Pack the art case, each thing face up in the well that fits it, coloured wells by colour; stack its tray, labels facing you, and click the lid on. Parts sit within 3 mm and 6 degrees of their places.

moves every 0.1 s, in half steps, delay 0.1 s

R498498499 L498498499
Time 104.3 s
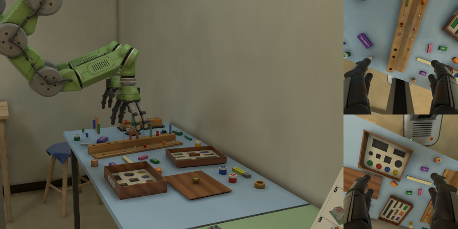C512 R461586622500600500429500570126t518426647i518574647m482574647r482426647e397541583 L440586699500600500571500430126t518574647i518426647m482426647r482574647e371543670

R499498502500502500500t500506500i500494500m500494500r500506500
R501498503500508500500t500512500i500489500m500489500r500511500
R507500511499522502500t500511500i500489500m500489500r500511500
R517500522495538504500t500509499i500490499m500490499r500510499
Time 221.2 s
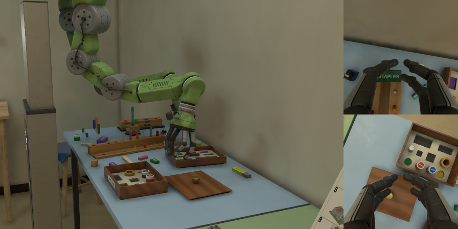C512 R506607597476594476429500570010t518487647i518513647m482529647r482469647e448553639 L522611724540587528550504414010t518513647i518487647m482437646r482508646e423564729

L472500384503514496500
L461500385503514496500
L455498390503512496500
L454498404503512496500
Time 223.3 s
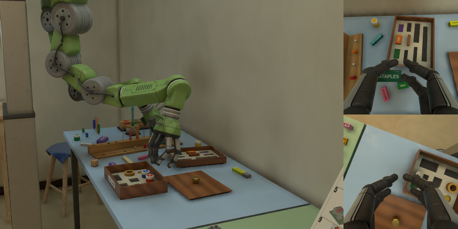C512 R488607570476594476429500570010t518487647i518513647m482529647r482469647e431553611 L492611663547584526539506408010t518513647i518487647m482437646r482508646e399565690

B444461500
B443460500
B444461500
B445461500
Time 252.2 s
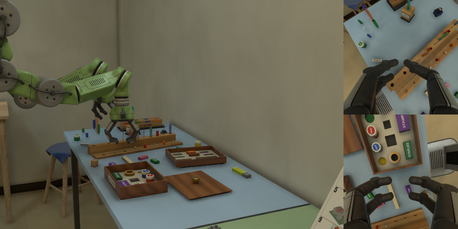C512 R454610638501600493403499475032t518476631i518524631m482524631r482477630e398549588 L426596711504589546598505481010t518513647i518487647m482477646r482574647e355566659

R506560618510472502500 L490498527502492500500
R504564604510476502500 L497498508
R503556585508480499500 L498498502
R502538553506486499500
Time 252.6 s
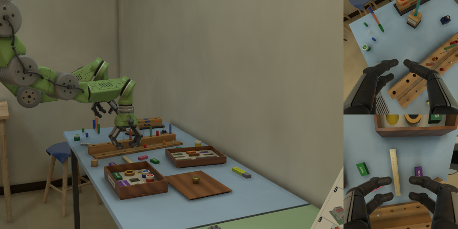C512 R455623661500600497409499458032t518476631i518524631m482524630r482477630e406546604 L425596715502589546599506485010t518513647i518487647m482477646r482574647e355566660

R502518525506492499500
R501508508
hold
hold
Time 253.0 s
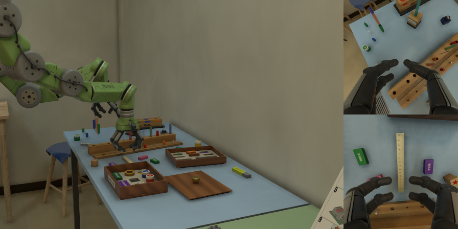C512 R455626665500600500411500455032t518476631i518524631m482524630r482477630e407545607 L425596715502589546599506485010t518513647i518487647m482477646r482574647e355566660

R500498498500500500500
hold
hold
hold
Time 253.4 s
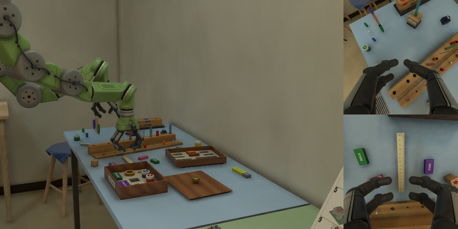C512 R455626665500600500411500455032t518476631i518524631m482524630r482477630e408544607 L425596715502589546599506485010t518513647i518487647m482477646r482574647e355566660

hold
R499498496 L499498496
L501498494
hold
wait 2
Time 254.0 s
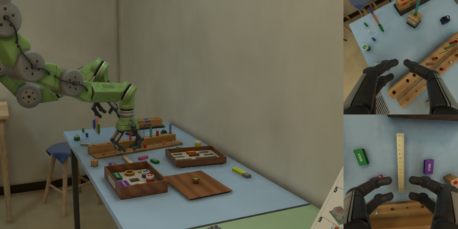C512 R455626665500600500411500455032t518476631i518524631m482524630r482477630e408545607 L425596714502589546599506485010t518513647i518487647m482477646r482574647e355565660

R499506496
R499518496
R497536495
R497548493500502500500
R499542496
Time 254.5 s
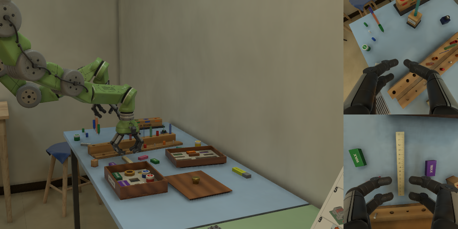C512 R455632664500600499411499455032t518476631i518524631m482524630r482476630e409545608 L425596714502589546599506485010t518513647i518487647m482477646r482574647e355566660

R500526498
R498510498
hold
hold
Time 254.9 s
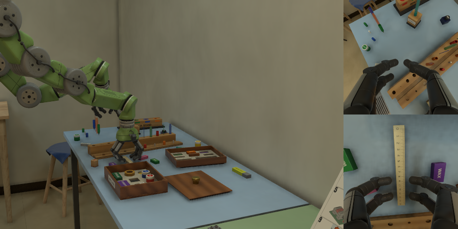C512 R455637664500600499410499456032t518476631i518524631m482524630r482476630e410544609 L426596714502589546599506485010t518513647i518487647m482477646r482574647e355566660

Rt500503500i500497500m500497500r500502500
Rt500505500i500495500m500495500r500505500 L498498498
Rt500505500i500495500
Ri500495500m500495500r500505500
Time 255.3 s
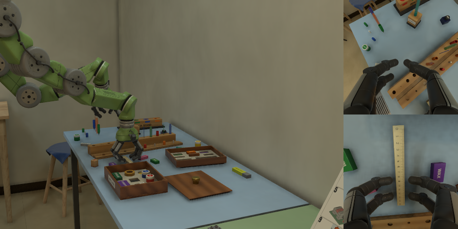C512 R455637664500600500410500456025t518480631i518520631m482521630r482479630e410545609 L425596714502589546599506485010t518513647i518487647m482477646r482574647e355566660

Rt500502500i500495500m500495500r500505500
Rt500502500i500495500m500495500r500505500
Rt500503500i500495500m500495500r500505500
Rt500504500i500495500m500495500r500505500
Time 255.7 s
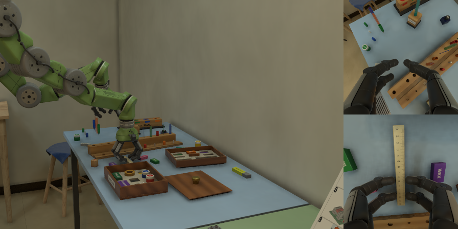C512 R455637664500600500410500456016t518483631i518515631m482515630r482485630e410545609 L425596714502589546599506485010t518513647i518487647m482477646r482574647e355566660

Rt500504500i500498500m500495500r500502500
Rt500504500i500500499m500500499r500500499
Rt500501499i500497498m500497498r500503498
Rt500503497i500493496m500493496r500507496
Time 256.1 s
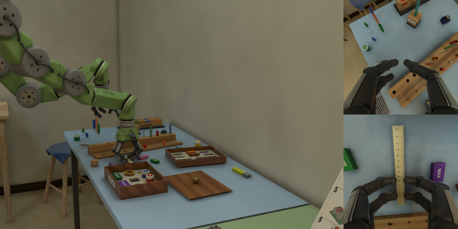C512 R455637664500600500410500456012t518486631i518514631m482514631r482486631e410545609 L425596714502589546599506485010t518513647i518487647m482477646r482574647e355565660

Rt500504496i500489494m500490494r500510495
Rt500505496i500488494m500489494
hold
Rm500489495
Ri500489495
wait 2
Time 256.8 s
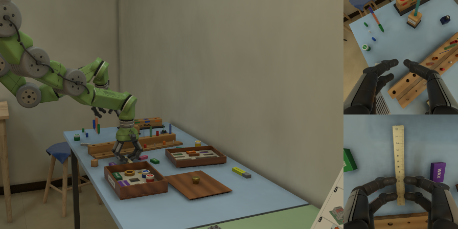C512 R455637664500600500410500456012t518485631i518513631m482514631r482485631e410545609 L425596714502589546599506485010t518513647i518487647m482477646r482574647e355565660

R498494498
R501486496500502498500
R504464488500510498500
R506442477503524496500
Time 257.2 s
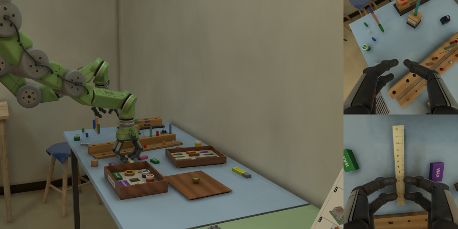C512 R456634663501600500409500458012t518485631i518513631m482513631r482485631e408546607 L425596714502589546599506485010t518513647i518487647m482477646r482574647e355566660

R512426459503544494500
R519424442501560492500
R522438435502570490500
R525458431500576490500
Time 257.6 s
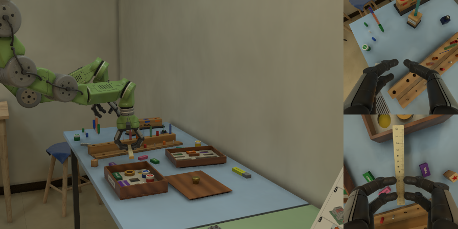C512 R459619653507600501400507497012t518485631i518513631m482513631r482485631e403549596 L425596714502589546599506485010t518513647i518487647m482477646r482574647e355565660

R527478429498580490500
R527490431496580489500
R525498431496578489500
R527500431494576489500
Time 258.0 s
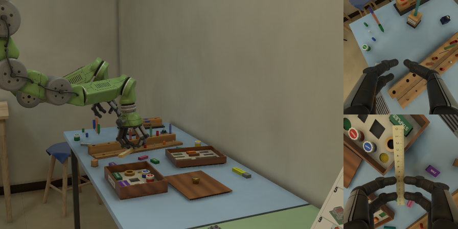C512 R466616638513599493416515553012t518485631i518513631m482513631r482485631e401549589 L425596714502589546599506485010t518513647i518487647m482477646r482574647e355565660

R527500431491576491500
R525500433491576493500
R523504441493568495500
R520510450493556495500
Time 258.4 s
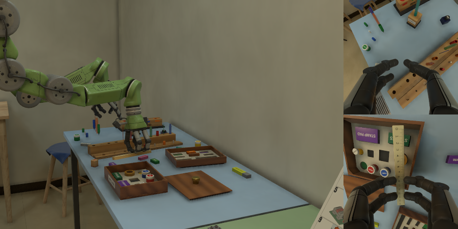C512 R471617624511597481456522587012t518485631i518513631m482513631r482485631e404548588 L425596714502589546599506485010t518513647i518487647m482477646r482574647e355565660

R513514468494538497500
R505516483496520499500
R501508494
hold
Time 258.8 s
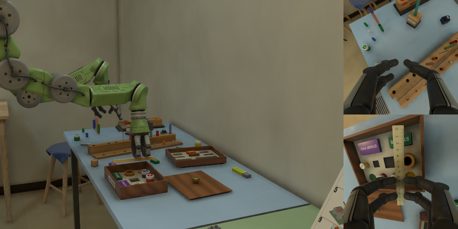C512 R473620619508597476474525593012t518485631i518513631m482513631r482485631e407547588 L425596714502589546599506485010t518513647i518487647m482477646r482574647e355566660

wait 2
R498500498
B502500500
B507501500
Rt500505497i500489494m500489493 B515503500
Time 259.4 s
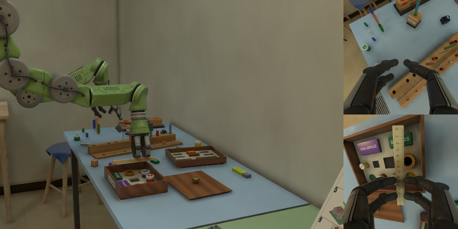C512 R474620619508597476474525593012t518485631i518513631m482513631r482485631e408547589 L426596714502589546599505485010t518513647i518487647m482477646r482574647e356565661

B524504500
B531505500
B538507500
B543508500
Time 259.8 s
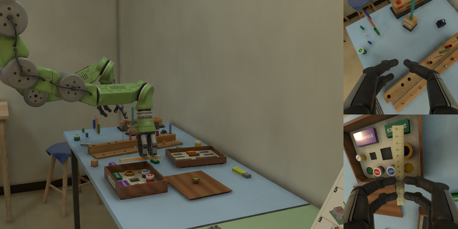C512 R483620625508597476474525593012t518485631i518513631m482513631r482485631e419547596 L435596720502589546599505485010t518513647i518487647m482477646r482574647e367565668

B548508500
B551509500
B553510500
B554510500
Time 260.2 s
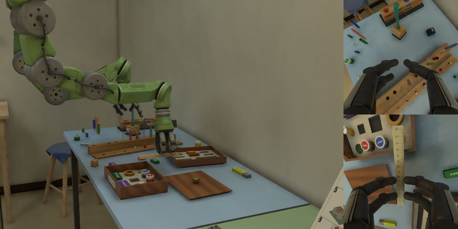C512 R501620636508597476474525593012t518485631i518513631m482513631r482485631e437547608 L453596732502589546599506485010t518513647i518487647m482477646r482574647e386565679

B555509500
R498498500 B553509500
B550509500
B546508500
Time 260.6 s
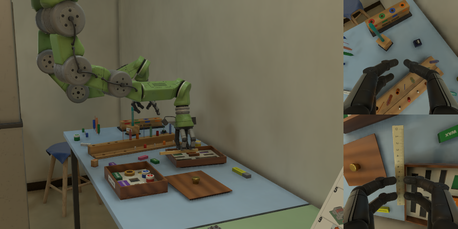C512 R524620651508597476474526593012t518485631i518513631m482513631r482485631e457547620 L476597746502589546599506485010t518513647i518487647m482477646r482574647e405566692

B541507500
B536506500
B529505500
B521504501
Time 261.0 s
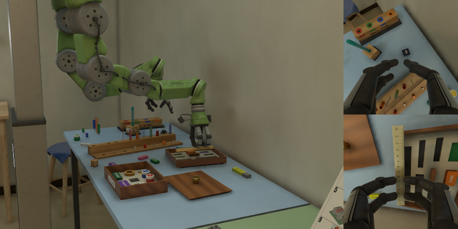C512 R537620659508597476474526593012t518485631i518513631m482513631r482485631e470547628 L489597755502589546599506485010t518513647i518487647m482477646r482574647e418566700

B513502501
hold
hold
hold
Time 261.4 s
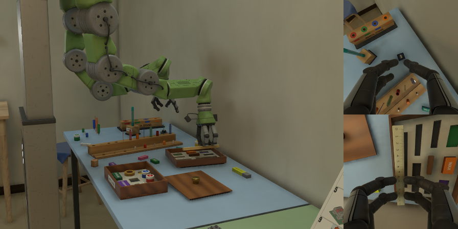C512 R540620661508597476473526593012t518485631i518513631m482513631r482485631e473547630 L492597757502589546599506485010t518513647i518487647m482477646r482574647e421566702

hold
hold
hold
hold
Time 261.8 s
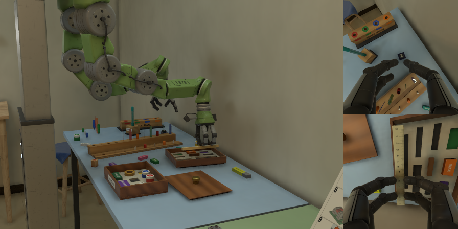C512 R539620661508597476473525593012t518485631i518513631m482513631r482485631e473547630 L491596756502589546599506485010t518513647i518487647m482477646r482574647e421565702

hold
hold
R495506491
R496516487
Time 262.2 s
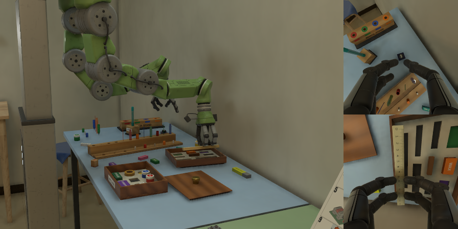C512 R540620661508597476473525593012t518485631i518513631m482513631r482485631e473547630 L491596756502589546599506485010t518513647i518487647m482477646r482574647e421566702

R498520489
R500518498
R500512500
R498504500
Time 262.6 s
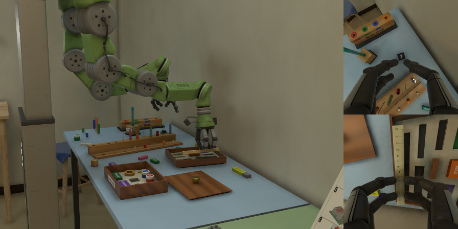C512 R539624660508597476473526593012t518485631i518513631m482513631r482485631e473548630 L492596756502589546599506485010t518513647i518487647m482477646r482574647e421565702

hold
hold
hold
hold
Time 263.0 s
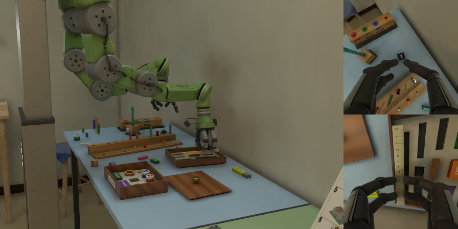C512 R539625660508597476473525593012t518485631i518513631m482513631r482485631e473548630 L491596756502589546599506485010t518513647i518487647m482477646r482574647e421566702

hold
hold
R498500500
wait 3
R498504502502500498500
R497512504
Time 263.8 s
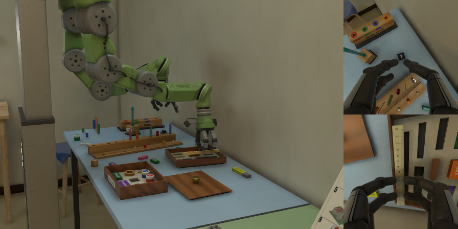C512 R539625660508597476473525593012t518485631i518513631m482513631r482485631e473549630 L491596756502589546599506485010t518513647i518487647m482477646r482574647e421565702

R497528504m500489492r500510496
R498538502502500498500
R498532502
R500516500
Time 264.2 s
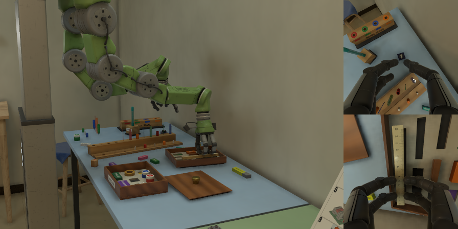C512 R539632661509597477474524593012t518484631i518513630m482513630r482485632e474550630 L491596756502589546599506485010t518513647i518487647m482477646r482574647e421566702

R498504502
R494500501
R492498501
R492500501t500507496i500491496m500490494r500511494
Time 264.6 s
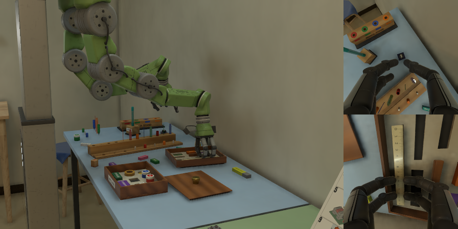C512 R539633661509597477474524593012t518484632i518512630m482513630r482484632e473551630 L491596756502589546599506485010t518513647i518487647m482477646r482574647e421566702

hold
R498500500500500502500
R500502500
R502502498500500502500
